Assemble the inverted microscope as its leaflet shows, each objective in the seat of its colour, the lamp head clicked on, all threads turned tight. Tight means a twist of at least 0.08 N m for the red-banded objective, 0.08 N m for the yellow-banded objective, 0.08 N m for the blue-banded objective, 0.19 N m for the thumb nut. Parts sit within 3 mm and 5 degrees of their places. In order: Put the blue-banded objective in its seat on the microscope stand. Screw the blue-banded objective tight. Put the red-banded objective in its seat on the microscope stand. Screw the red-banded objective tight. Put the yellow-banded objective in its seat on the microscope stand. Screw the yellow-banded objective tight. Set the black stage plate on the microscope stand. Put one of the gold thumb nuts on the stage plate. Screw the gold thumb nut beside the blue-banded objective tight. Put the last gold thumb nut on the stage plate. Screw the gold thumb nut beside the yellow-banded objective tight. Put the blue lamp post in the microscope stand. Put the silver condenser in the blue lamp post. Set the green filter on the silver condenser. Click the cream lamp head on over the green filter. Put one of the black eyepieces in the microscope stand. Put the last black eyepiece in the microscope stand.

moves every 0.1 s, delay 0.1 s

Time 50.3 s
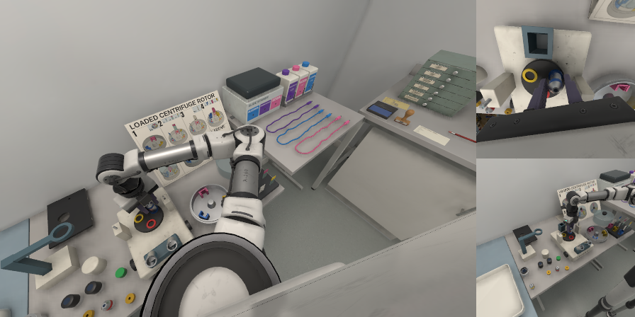C551 R417645316501600501547499589032e504586340 E483550

R500500500500444500500
R500500500500444500500e499496500
R500500500500445500500
R500500500499445500500
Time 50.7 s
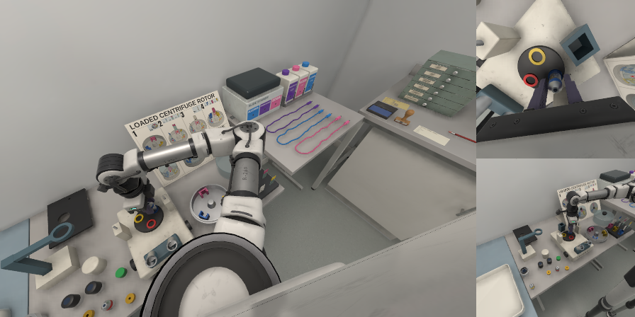C551 R417645316500600501457499590032e504583340 E483550

R500500500500445500500
R500500500500445500500
R500500500500444500500
R500500500500444500500e500498500
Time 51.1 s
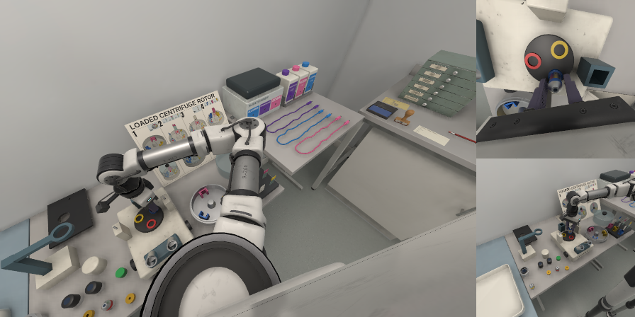C551 R417645316500600501408500539032e504580341 E483550

R500500500500444500500
R500500500500445500500
R500500500500445499500
R500500500500445499500
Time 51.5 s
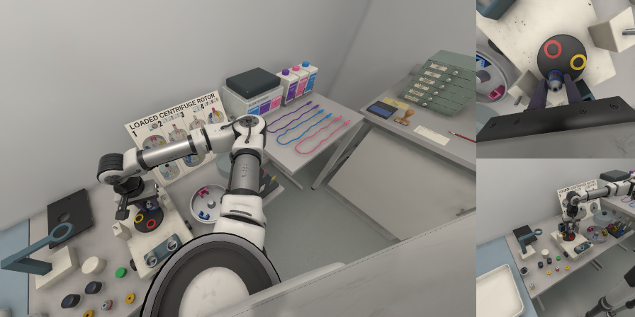C551 R417645316500600501409500458032e504578341 E483550

R500500500500444500500
R500500499500444500500
R500500500500445500500e500498500
R499500500500446500500
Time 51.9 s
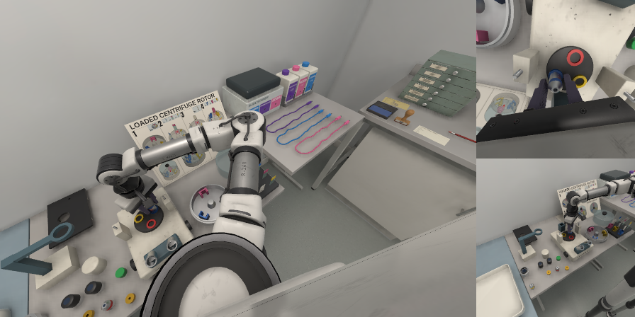C551 R417645316500600501479501402032e504575341 E483550

R500500500500463500500
R500499500500485500500
hold
hold
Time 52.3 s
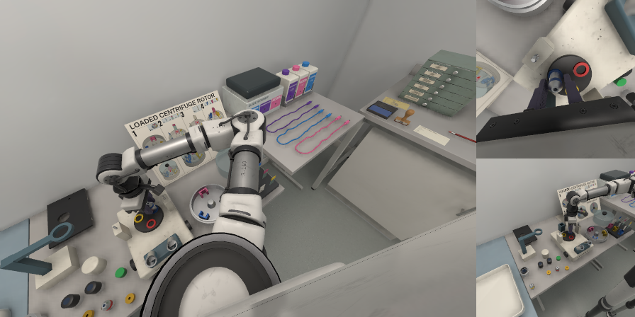C551 R417644316500600501512500401032e504574341 E483550

R500500500500500500468
hold
hold
hold
R500500500500502500500
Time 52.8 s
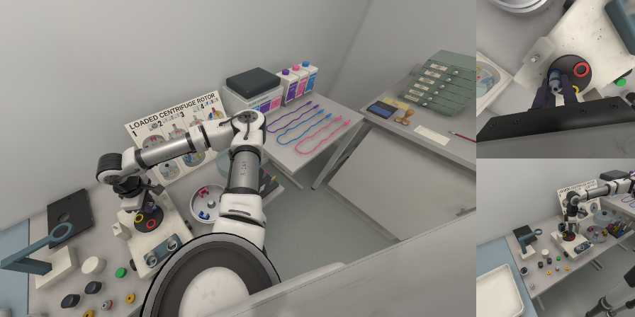C551 R417644316500600501513500401022e504574341 E483550

R500500500500519500500
R500500500500540500500e500506501
R500500500500552500500
R500500500500555500500
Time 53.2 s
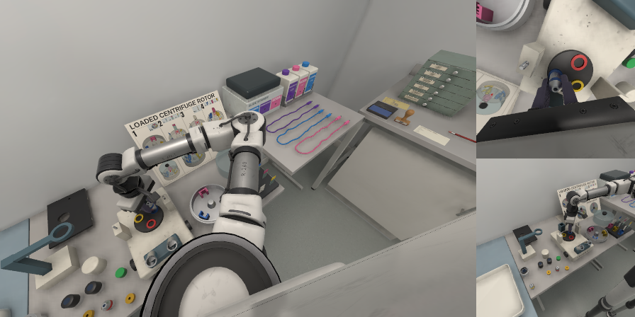C551 R417645316500600501474501404022e504575341 E483550

R500500500500556500500
R500500500500556500500
R500500500500555500500e501506500
R500500499500555500500
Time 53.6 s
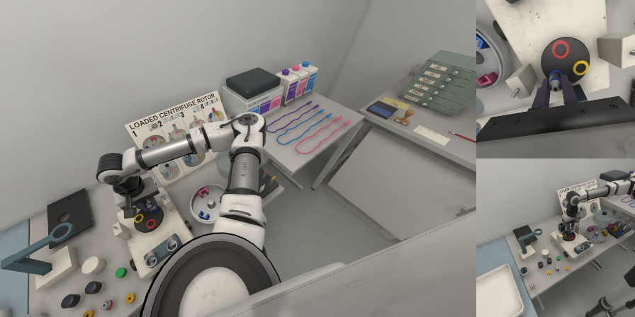C551 R417645316501600501411501454022e504576341 E483550

R499500499500556500500e500507500
R499500499500556500500
R499500499500555500500
R499500500500555500500e501507500
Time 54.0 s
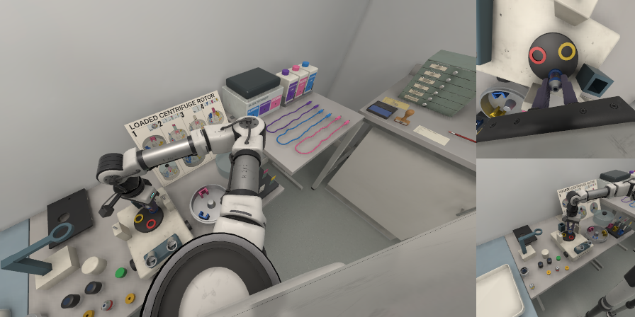C551 R417645316501600500406501535022e504579341 E483550

R499500500500556500500
R499500500500556500500e499510499
R499500500500555500500
R499500500500555500500
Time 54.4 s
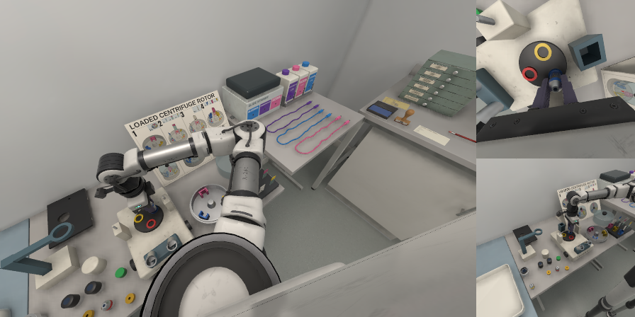C551 R418645316501600500462500593022e504583340 E483550

R498500500500556500500
R498500500501556500500e500509500
R498500501501555500500
R499500501500555500500
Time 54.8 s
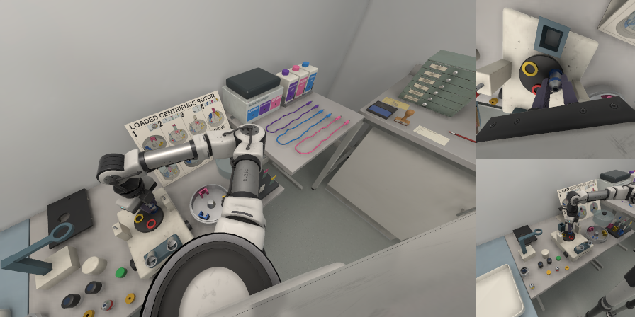C551 R417645316501600500552499586022e505586340 E483550

R499500501501556500500
R499500501501556500500e500509499
R499500501500556500500
R499500501500556500500
